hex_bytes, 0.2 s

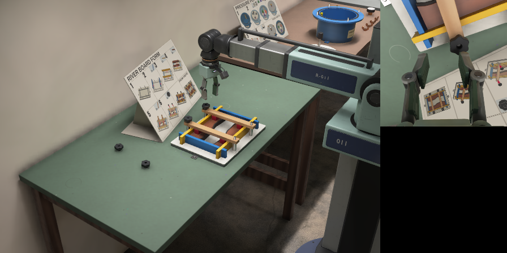R 66 874 1621, 0 100 0, -81 0 -59, 43. Base. Camera 994, -1 54 84, 100 1 0

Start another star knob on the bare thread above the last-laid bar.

8008008008008008008D65C77F57FA
